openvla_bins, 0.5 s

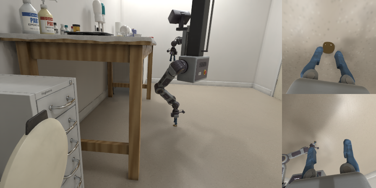R 360 -388 1940, -3 96 28, 65 -19 74, 72. L 343 280 1690, 4 96 28, 2 28 -96, 31. Base. Camera 765, 3 -96 -28

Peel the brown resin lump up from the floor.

128 128 128 128 128 128 255 128 140 131 128 109 122 163 128 128 128
